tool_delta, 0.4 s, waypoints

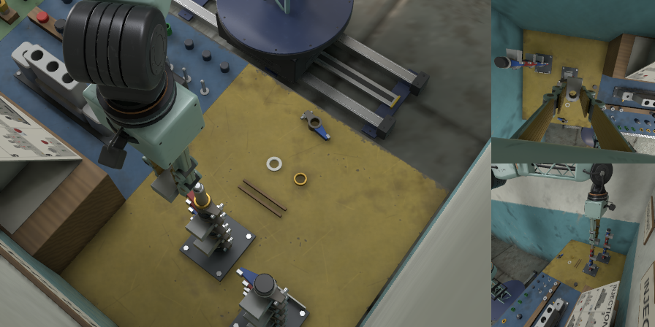R -159 851 360, 1 100 0, -79 1 62, 35. Camera 1223, -5 91 40, 100 6 0

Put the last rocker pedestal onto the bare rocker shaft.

R492473514499499500492
